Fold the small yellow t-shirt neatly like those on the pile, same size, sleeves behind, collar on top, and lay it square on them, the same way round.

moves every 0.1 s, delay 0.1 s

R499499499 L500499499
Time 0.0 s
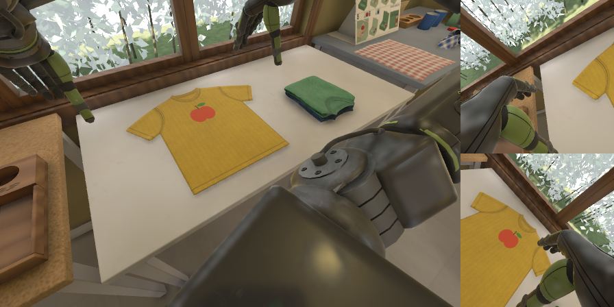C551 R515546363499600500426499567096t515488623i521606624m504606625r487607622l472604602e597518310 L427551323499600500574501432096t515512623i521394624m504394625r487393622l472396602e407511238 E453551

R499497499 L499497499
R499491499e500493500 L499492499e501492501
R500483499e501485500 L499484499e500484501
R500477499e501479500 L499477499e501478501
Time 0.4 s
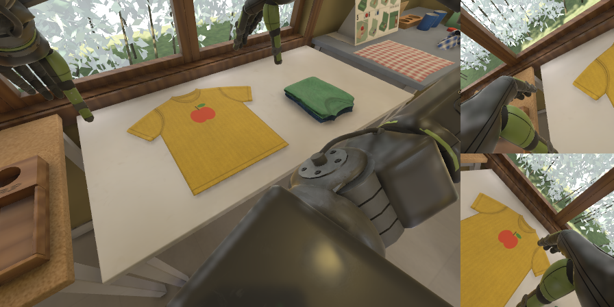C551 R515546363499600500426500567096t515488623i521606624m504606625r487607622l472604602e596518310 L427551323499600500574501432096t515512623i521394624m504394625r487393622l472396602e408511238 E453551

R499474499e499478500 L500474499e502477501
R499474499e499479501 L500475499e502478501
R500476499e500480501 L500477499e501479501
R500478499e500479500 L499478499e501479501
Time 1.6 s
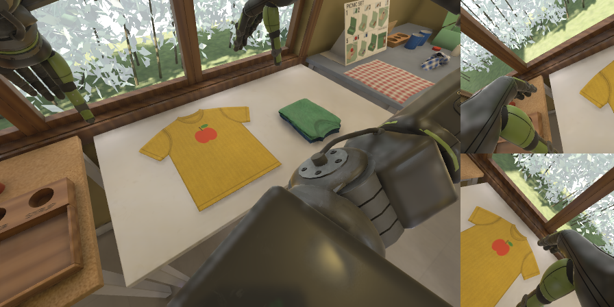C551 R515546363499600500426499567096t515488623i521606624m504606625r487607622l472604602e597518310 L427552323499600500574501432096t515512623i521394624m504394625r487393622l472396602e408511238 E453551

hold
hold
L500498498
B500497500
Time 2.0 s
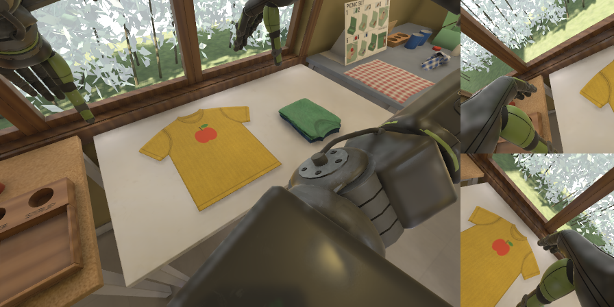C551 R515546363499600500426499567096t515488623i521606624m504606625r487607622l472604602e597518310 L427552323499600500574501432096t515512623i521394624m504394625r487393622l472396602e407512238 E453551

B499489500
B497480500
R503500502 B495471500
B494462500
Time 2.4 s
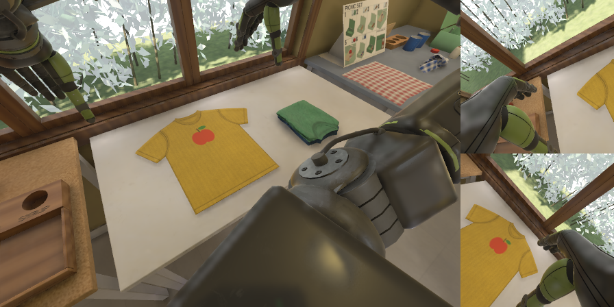C551 R516546363500600500426500567096t515488623i521606624m504606625r487607622l472604602e597519310 L427552323500600500574501432096t515512623i521394624m504394625r487393622l472396602e408512238 E453551

B494455501
B494451501
B493448501
B492446500
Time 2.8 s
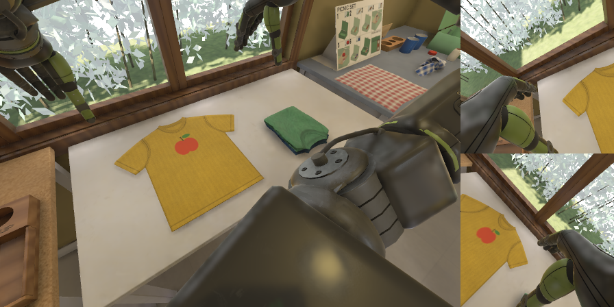C551 R516546363499600500426499567096t515488623i521606624m504606625r487607622l472604602e595519308 L427552323499600500574501432096t515512623i521394624m504394625r487393622l472396602e406511237 E453551

B492446500
B493448500
B494452501
B494458501
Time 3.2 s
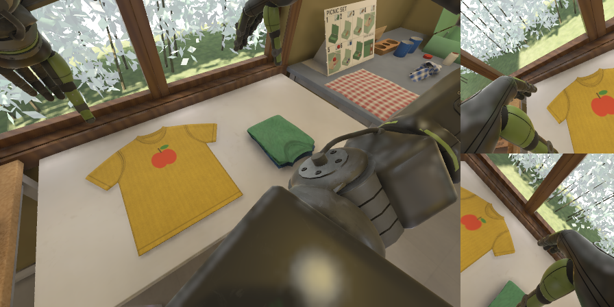C551 R515546363499600500426499567096t515488623i521606624m504606625r487607622l472604602e594518308 L426552323499600500574501432096t515512623i521394624m504394625r487393622l472396602e405511236 E453551

B495465500
B496473500
B498481500
B499491500
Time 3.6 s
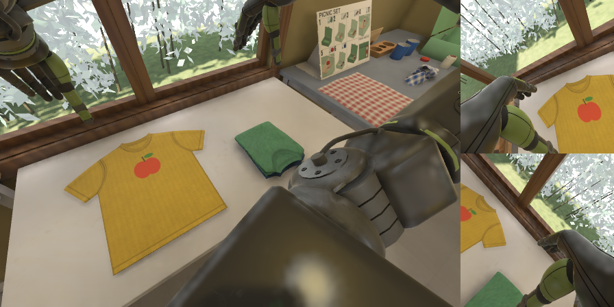C551 R515546362499600500426500567096t515488623i521606624m504606625r487607622l472604602e595518308 L426552322499600500574501433096t515512623i521394624m504394625r487393622l472396602e405511237 E453551

hold
hold
hold
hold
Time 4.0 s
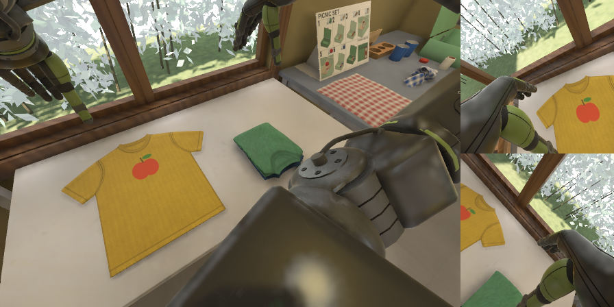C551 R515546362499600500426500567096t515488623i521606624m504606625r487607622l472604602e597518310 L426552323499600500574501433096t515512623i521394624m504394625r487393622l472396602e407511238 E453551

hold
hold
hold
hold
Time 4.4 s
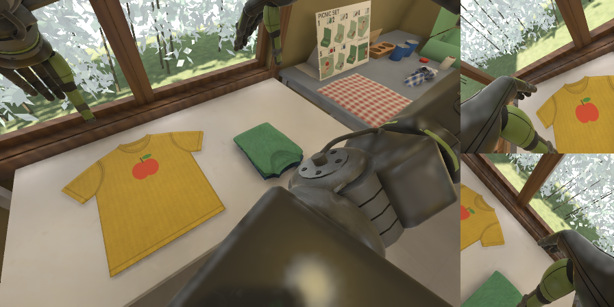C551 R515546363499600500426499567096t515488623i521606624m504606625r487607622l472604602e597518310 L427552323499600500574501432096t515512623i521394624m504394625r487393622l472396602e407511238 E453551

E504500
L500499499 E524501
E554502
E581503
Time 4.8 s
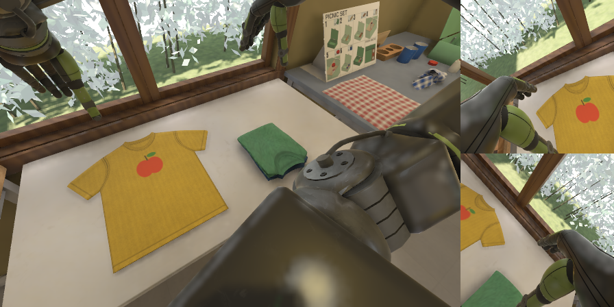C551 R522546362499600500430500571096t515488623i521606624m504606625r487607622l472604602e601518305 L432552327499600500570501429096t515512623i521394624m504394625r487393622l472396602e408511243 E456551

E593503
E582503
E554502
hold
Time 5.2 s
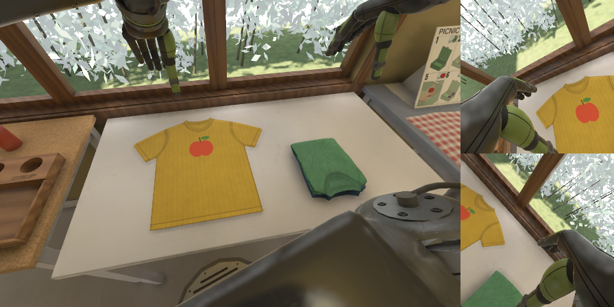C552 R568546345499600500460499592096t515488623i521606624m504606625r487607622l472604602e621518264 L471551345499600501540501408096t515512623i521394624m504394625r487393622l472396602e419511276 E477552

hold
hold
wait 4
L500500498
L502503497498500498500
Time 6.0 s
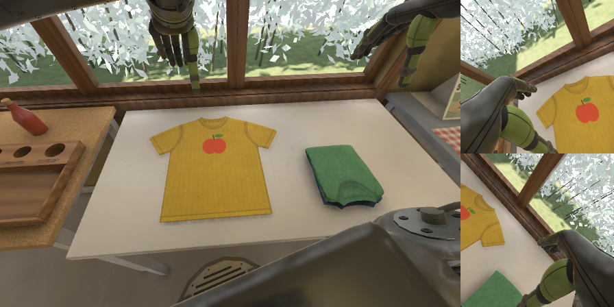C552 R575546341499600500465499594096t515488623i521606624m504606625r487607622l472604602e623518257 L478551347499600501534501406096t515512623i521394624m504394625r487393622l472396602e422511281 E480552

L505506496497500495500
L508509495495500492500e500504502
L510511493493499490500e500503502
L513513491492499488500e499506503
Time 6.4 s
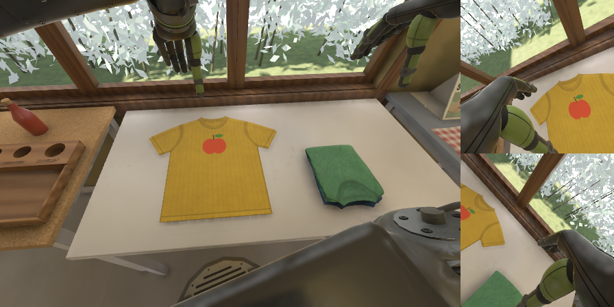C552 R575546341499600500465499594096t515488623i521606624m504606625r487607622l472604602e622518257 L480554346506600496534494406096t515512623i521394624m504394625r487393622l472396602e421513281 E480552

L517515489490498485500e498509504
L520516487488497483500e498511505
L522514486486497481500e497511505
L525512484484496478500e496513505
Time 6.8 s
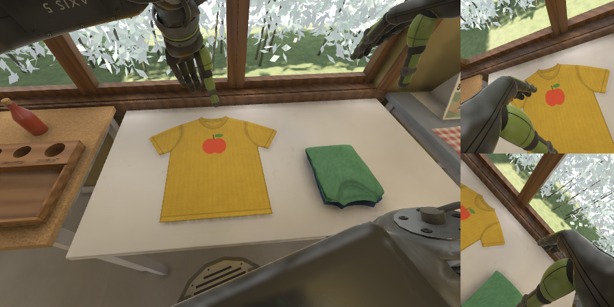C552 R575546341499600500465499594096t515488623i521606624m504606625r487607622l472604602e622518257 L489561341528594482533472410096t515512623i521394624m504394625r487393622l472396602e420516283 E480552

L528509483483493476500e496515505
L529505482481492475500e496516505
L530500483479491473500e495517505
L531494485477489471500e494518504
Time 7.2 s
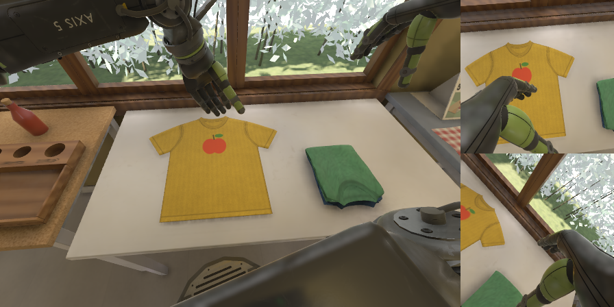C552 R575546341499600500465499594096t515488623i521606624m504606625r487607622l472604602e623518257 L503565333560571464525440424096t515512623i521394624m504394625r487393622l472396602e418522285 E480552

L530487488475487469500e493521504
L528479492472485468500e493524504
L524472497470484467500e493524503
L518467504468482466500e491524501
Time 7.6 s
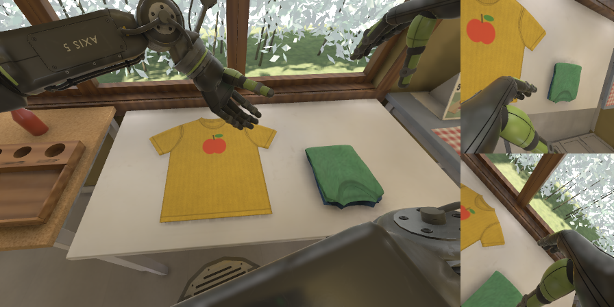C552 R575546341499600500465499594096t515488623i521606624m504606625r487607622l472604602e623518257 L518558328590520461501410456096t515512623i521394624m504394625r487393622l472396602e415531287 E480552

L510463511466480466500e490525500
L501462519464479466500e490526499
L492466527461478466500e490528498
L482473533458478467500e490530496
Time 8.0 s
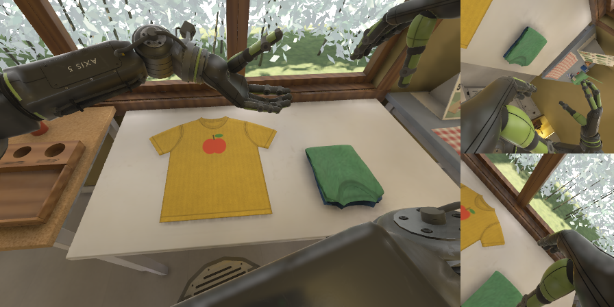C552 R575546341499600500465499594096t515488623i521606624m504606625r487607622l472604602e623518257 L523541335591459496459409499096t515512623i521394624m504394625r487393622l472396602e410542286 E480552

L473484537455478469500e488529494
L467499538453478472500e489529493
L463515536451479474500e490530492
L462531530450481476500
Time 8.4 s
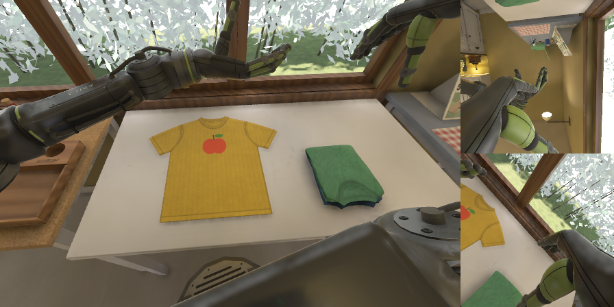C552 R575546341499600500465499594096t515488623i521606624m504606625r487607622l472604602e623518257 L512534353556442559419449527096t515512623i521394624m504394625r487393622l472396602e405554284 E480552

L463545521449483479500
L466555510449485482500e490528487
L470562498451487486500e492530486
L475566485453489490500e492527485
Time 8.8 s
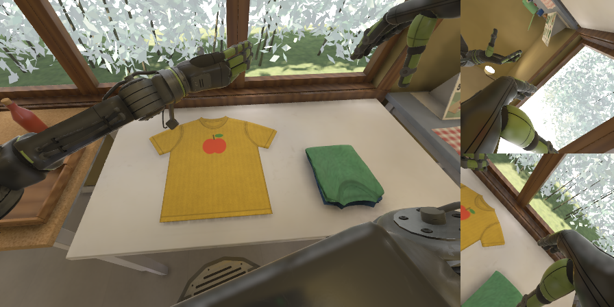C552 R575546341499600500466499594096t515488623i521606624m504606625r487607622l472604602e623518257 L494554365521494598402500521096t515512623i521394624m504394625r487393622l472396602e400566279 E480552

L478563475455491493500e492524484
L481559466459494496500e493522484
L482554460462496498500e492519483
L483548456465497500500e493517484
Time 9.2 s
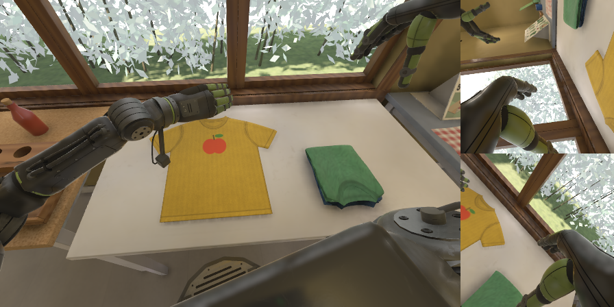C552 R575546341499600500465499594096t515488623i521606624m504606625r487607622l472604602e623518257 L484586354511556582402520500096t515512623i521394624m504394625r487393622l472396602e396577271 E480552

L484540453469498502500e494516484
L485534453472500503500e495515485
L485528454474501503500e496512486
L486523456477502504500e496510487
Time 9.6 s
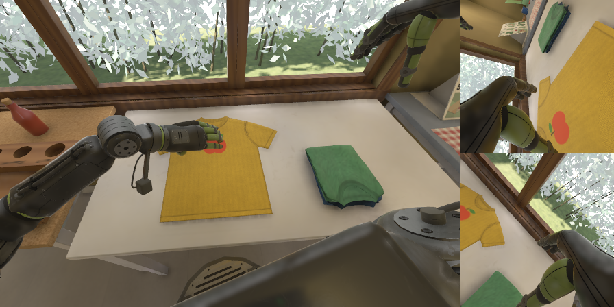C552 R575546341499600500465499594096t515488623i521606624m504606625r487607622l472604602e623518257 L477606333508588547402515488096t515512623i521394624m504394625r487393622l472396602e393585263 E480552

L487518460480503504500e497509488
L488514464483503504500e498508490
L489510468486503504500e497506491
L490507473488503503500e498505492
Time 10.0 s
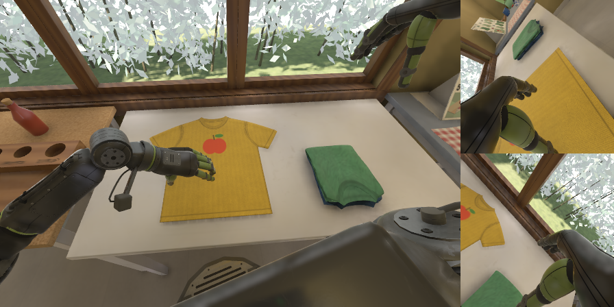C552 R575546341499600500465499594096t515488623i521606624m504606625r487607622l472604602e623518257 L472615313504598517401506488096t515512623i521394624m504394625r487393622l472396602e392589257 E480552

L492505478490502502500e499504494
L493504483493502502500e499503495
L495502488495501501500e499502497
L497500494
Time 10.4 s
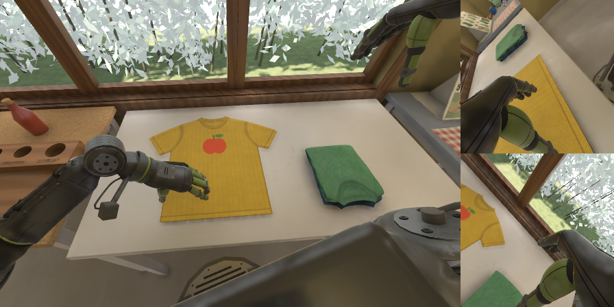C552 R575546341499600500465499594096t515488623i521606624m504606625r487607622l472604602e623518257 L468618302501600502400501491096t515512623i521394624m504394625r487393622l472396602e391591254 E480552

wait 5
L499499499
hold
hold
hold
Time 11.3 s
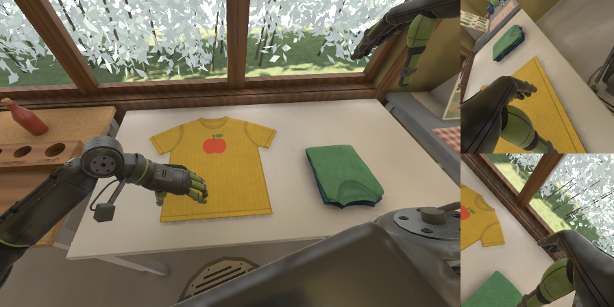C552 R575546341499600500465499594096t515488623i521606624m504606625r487607622l472604602e623518257 L467618301500600500400500491096t515512623i521394624m504394625r487393622l472396602e390591253 E480552

R500499500
R500500502500499501500
R500501505501499502500
R501502509501498502500
R502503512502497503500e504513512
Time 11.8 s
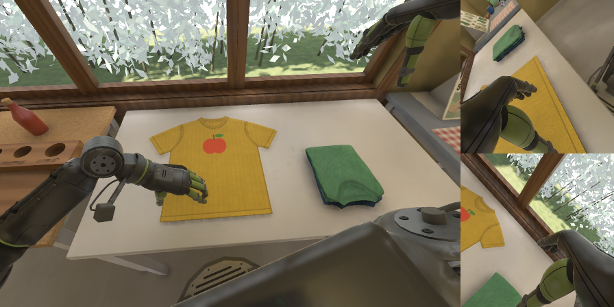C552 R575546343497600501464498593096t515488623i521606624m504606625r487607622l472604602e623519258 L467618301500600500400500491096t515512623i521394624m504394625r487393622l472396602e390591253 E480552

R503505516502497504500e506519514
R503508519502496504500e505520517
R502511522502495504500e504522520
R500513525503495505500e503526523
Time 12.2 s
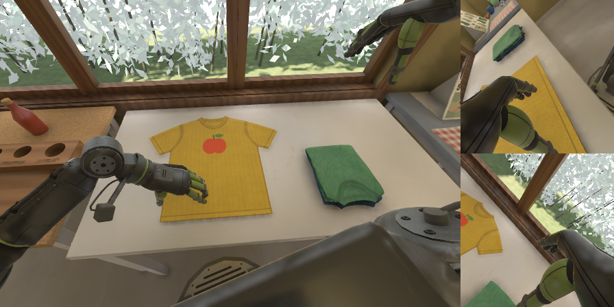C552 R577550351491600503459493591096t515488623i521606624m504606625r487607622l472604602e625526264 L467618301500600500400500491096t515512623i521394624m504394625r487393622l472396602e390591253 E480552

R498516528503494505500e501528527
R496520531503493505500e499530528
R493525533503493505500e496533531
R488528535503492504500
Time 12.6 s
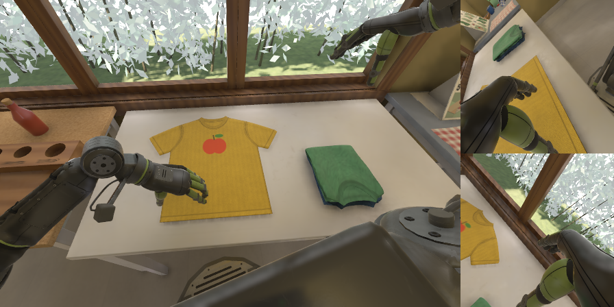C552 R576558364483598506451486586096t515488623i521606624m504606625r487607622l472604602e626539276 L467618301500600500400500491096t515512623i521394624m504394625r487393622l472396602e390591253 E480552

R482531535503492503500
R476535535502491503500
R470537535502490502500e478531537
R463538534503489501500e474527536
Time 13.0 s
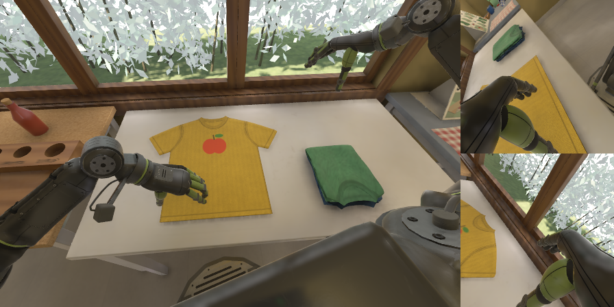C552 R567573380476597506441481578096t515488623i521606624m504606625r487607622l472604602e620554291 L467618301500600500400500491096t515512623i521394624m504394625r487393622l472396602e390591253 E480552

R456538531504489500500e469527536
R449539527504488499500e464526536 L500499499500501500500
R444538523504487497500e460522534
R440535519504486496500e456518533
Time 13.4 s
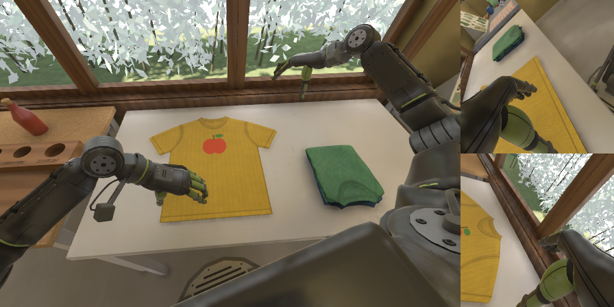C552 R546590394476597506427478565096t515488623i521606624m504606625r487607622l472604602e606566308 L467618301500600500400500492096t515512623i521394624m504394625r487393622l472396602e390591253 E480552

R436533515505486496500e454515530
R434530510506485495500e452513526
R434526505506485494500e451509522
R434523502507485493500e450506519
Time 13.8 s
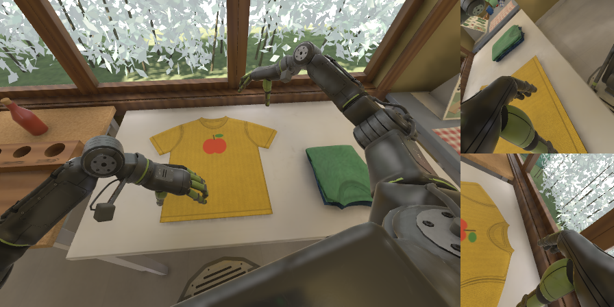C552 R518605400482598508413480545096t515488623i521606624m504606625r487607622l472604602e586573321 L468618300500600500400500492096t515512623i521394624m504394625r487393622l472396602e390591253 E480552

R436519498507485493500e451503515
R439516495507486494500e453501512
R443512493508486494500
R448510490508487494500
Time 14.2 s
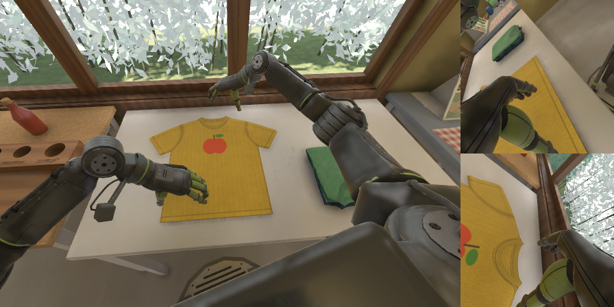C552 R491614400489598514404486523096t515488623i521606624m504606625r487607622l472604602e565575328 L468618300500600500400500492096t515512623i521394624m504394625r487393622l472396602e391591253 E480552

R453507490508488494500
R459505490507489494500
R464504489506490495500
R470502490506491496500 L500499499
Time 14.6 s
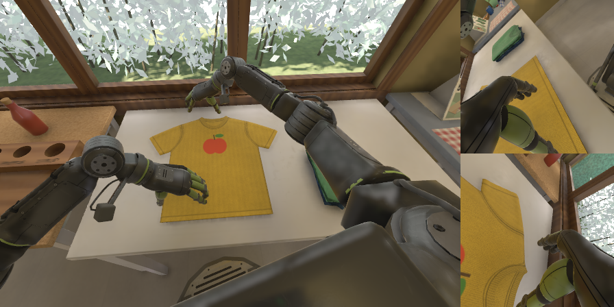C552 R471617396495597523400494504096t515488623i521606624m504606625r487607622l472604602e548574329 L468618300500600500400500492096t515512623i521394624m504394625r487393622l472396602e391591253 E480552

R476501492505493496500
R482500493504494497500
R487499495503496498500
R493499497502498499500
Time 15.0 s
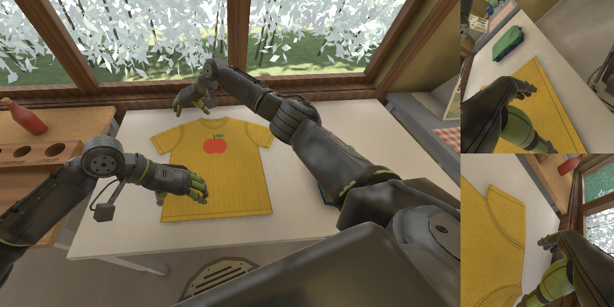C552 R462618393498595530400500493096t515488623i521606624m504606625r487607622l472604602e538573329 L468618300500600500400500492096t515512623i521394624m504394625r487393622l472396602e391591253 E480552

hold
hold
hold
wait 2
R501498498
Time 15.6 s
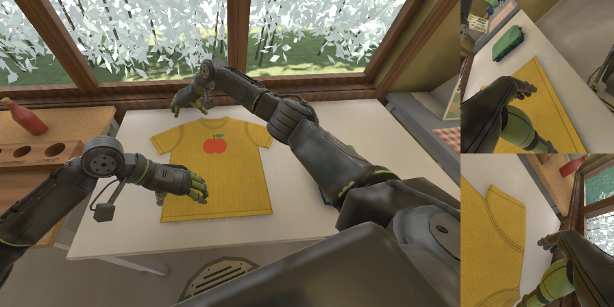C552 R460618393498595531400500492096t515488623i521606624m504606625r487607622l472604602e536572328 L468618300500600500400500492096t515512623i521394624m504394625r487393622l472396602e391591253 E480552

R502497497
R502498498
R501499499
hold
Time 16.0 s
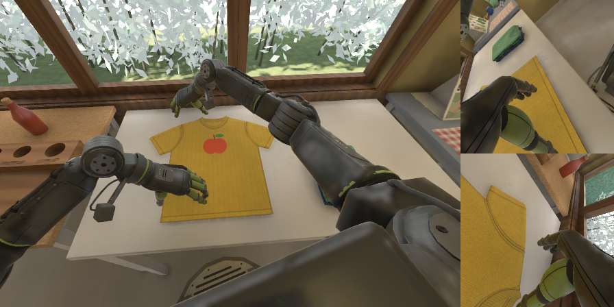C552 R461618393498595531400500492096t515488623i521606624m504606625r487607622l472604602e537573328 L468618300500600500400500492096t515512623i521394624m504394625r487393622l472396602e391591253 E480552

Rt500504501i500496501m500495500r500495500l500497502 Lt500496501i500504501m500505500r500505500l500503502
R500500499t500512501i500488501m500488500r500488500l500491505 L500501499t500489501i500512501m500512500r500512500l500509505
R500501499t500511501i500486501m500488500r500488500 L500502499i500514501m500512500r500512500
R500503499t500513500i500488500m500488500r500488500l501491504 L500503499t500487500i500512500m500512500r500512500l501509504
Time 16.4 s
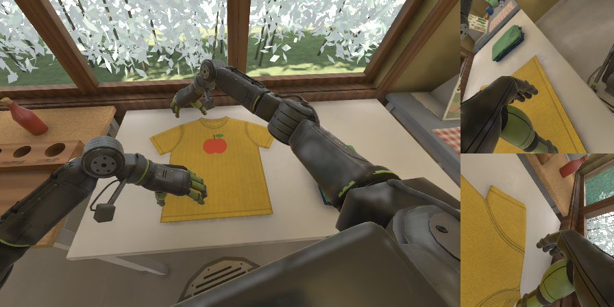C552 R460618393498595531400500492087t515496624i521597626m504598625r488598622l472599605e537573328 L468618300500600500400500492087t515505624i521403626m504402625r488402622l472401605e391591253 E480552

R501504499t500512500i500489500m500488500r500488500l501490503 L500504499t500488500i500511500m500512500r500512500l501510503
R501504499t500512500i500489500m500488500r500488500l501490502 L500505498t500487500i500511500m500512500r500512500l501510502
R500504499t500504500i500498500m500499500r500494500 L501505498t500495500i500502500m500501500r500506500
R500505498t501515499i500494500m500497500r500496500l500495500 L501505498t500484499i500507500m500503500r500504500l500505500
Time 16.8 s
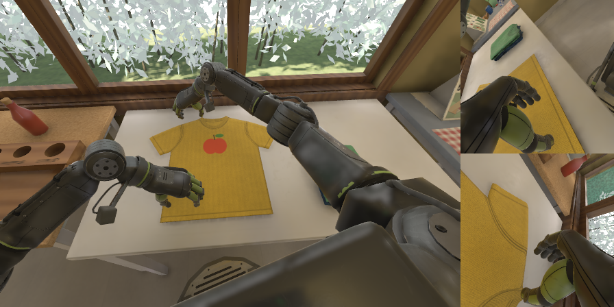C552 R460620393498595531400500492058t515510624i521582626m504584625r488584622l473586609e536573328 L467621300500600500400500492058t515490624i521418626m504416625r488416622l473414609e391592252 E480552

R500506499t500502500i500498500 L500505499t500498500i500502500r500502500
R500506499t500513499i500491499m500494499 L500506499500499501500t501487499i500509499m500506499
R500506499t499496500i500500499m500497500 L500506498t500504500i500499500m500503500
R500506499i500501500 L500506498500500500500
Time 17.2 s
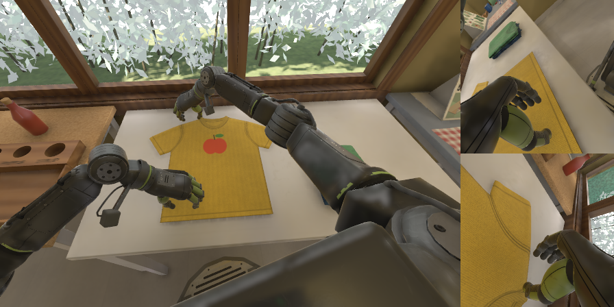C552 R460623393498595531400500492045t515519624i521577625m504581625r488581622l473582609e535574327 L467623300500600500400500491045t516481624i521423625m504419625r488419622l473418609e391593251 E480552

R500505499 L500506498
R500505499 L500506499i500499500
R500505499 L500506499
R500504499 L500505498
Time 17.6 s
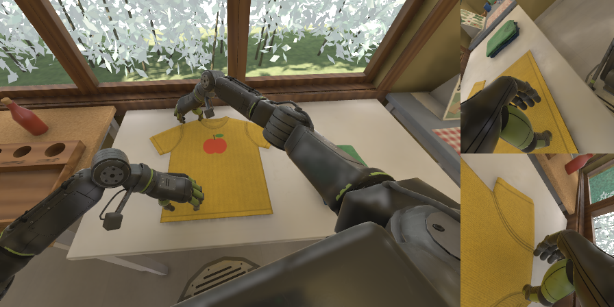C552 R460626393498595531400500492052t514514624i521580625m504581625r488581622l473582609e534576327 L467626299500600500400500492051t515486624i521420626m504419625r488419622l473418609e391594250 E480552

R500504499 L500504498
R500503498 L500503499
R501502498 L500503499
R501501499
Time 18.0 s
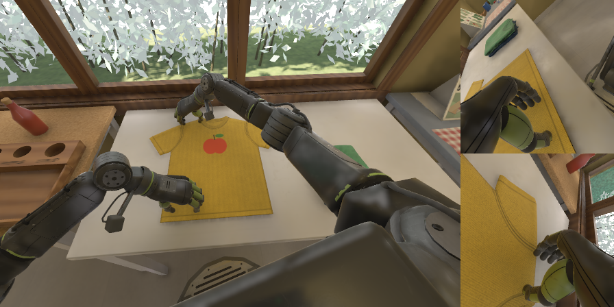C552 R459628393498595531400500492052t514513624i521580625m504581625r488581622l473582609e533576326 L467629299500600500400500492051t515486624i521420626m504419625r488419622l473418609e391595249 E480552

hold
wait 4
L502499499
hold
hold
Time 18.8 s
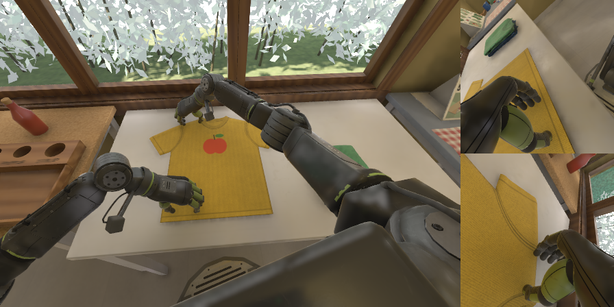C552 R459629393498595531400500492052t514513624i521580625m504581625r488581622l473582609e533577326 L467629299500600500400500492051t515486624i521420626m504419625r488419622l473418609e391595248 E480552

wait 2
R501501499500500501500 L500501500
R501502499 L500502500
R501502499500500501500 L501503499
R501502498500500502500 L501503499
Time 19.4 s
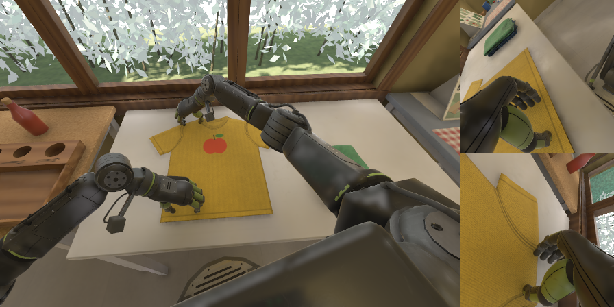C552 R459630393497595531400499492052t514513624i521580625m504581625r488581622l473582609e533577326 L467629299500600500400500492051t515486624i521420626m504419625r488419622l473418609e391596248 E480552

R501502498 L501502499500500501500
R501502499500500501500 L501502499
R501503499 L501502499
R501499499i500501500 L500499500
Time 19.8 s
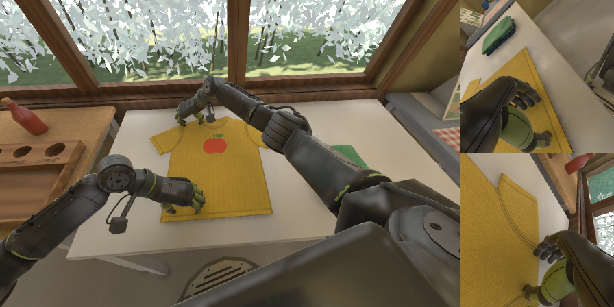C552 R459631393495595531400497492052t514513624i521580625m504581625r488581622l473582609e533578326 L467631299499600500400499492051t515486624i521420626m504419625r488419622l473418609e392596248 E480552

R501499499500500500500t501500500
hold
hold
hold
